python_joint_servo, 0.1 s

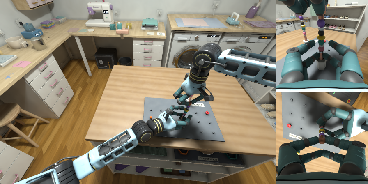R joints 105 43 -105 99 -80 84 123, 486 -174 150, 0 0 -100, -37 93 0, 9, tips 19 -13 107, 19 13 108, -19 5 107, -19 -4 107. L joints 19 9 -55 94 38 -14 73, 466 -180 83, 50 -86 -11, -87 -50 0, 32, tips 19 24 131, 19 -24 131, -19 -13 129, -19 9 128. Torso joints 720. Base. Camera 135 6 562, 69 6 -72, 9 -100 0
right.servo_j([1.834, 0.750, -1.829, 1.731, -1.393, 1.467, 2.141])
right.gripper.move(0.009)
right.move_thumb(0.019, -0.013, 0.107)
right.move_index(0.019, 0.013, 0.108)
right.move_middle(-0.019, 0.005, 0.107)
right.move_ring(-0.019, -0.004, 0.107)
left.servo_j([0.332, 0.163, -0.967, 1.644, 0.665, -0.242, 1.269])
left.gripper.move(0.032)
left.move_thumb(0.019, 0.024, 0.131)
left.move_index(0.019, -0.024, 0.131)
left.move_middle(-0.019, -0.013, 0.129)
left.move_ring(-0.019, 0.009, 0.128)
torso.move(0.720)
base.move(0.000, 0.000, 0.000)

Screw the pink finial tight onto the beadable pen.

right.servo_j([1.859, 0.769, -1.858, 1.731, -1.377, 1.456, 2.613])
right.gripper.move(0.000)
right.move_thumb(0.019, -0.002, 0.098)
right.move_index(0.019, -0.004, 0.092)
right.move_middle(-0.019, -0.010, 0.092)
right.move_ring(-0.019, 0.010, 0.091)
left.servo_j([0.332, 0.163, -0.968, 1.643, 0.666, -0.241, 1.269])
left.move_middle(-0.019, 0.002, 0.122)
left.move_ring(-0.019, -0.004, 0.121)
